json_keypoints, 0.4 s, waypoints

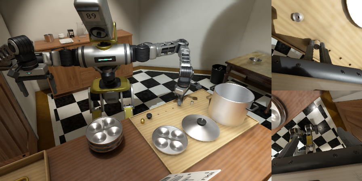R 340 -280 258, 0 0 -100, 0 -100 0, 110. L 232 431 36, 0 0 -100, 71 -70 0, 17. Base. Camera 968 60 638, -83 11 -55, 14 99 -2
{"right": {"points": [339.9, -280.3, 378.3, 339.9, -215.2, 258.3, 339.9, -345.2, 258.2]}, "left": {"points": [232.0, 431.3, 155.7, 245.2, 418.5, 35.7, 219.1, 444.4, 35.7]}, "base": [0.0, 0.0, 0.000]}

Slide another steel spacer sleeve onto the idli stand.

{"right": {"points": [339.8, -280.3, 378.3, 339.9, -215.2, 258.4, 339.9, -345.2, 258.3]}, "left": {"points": [285.5, 314.7, 213.9, 292.6, 307.8, 93.9, 278.4, 321.9, 93.9]}, "base": [-0.1, 0.0, 0.000]}
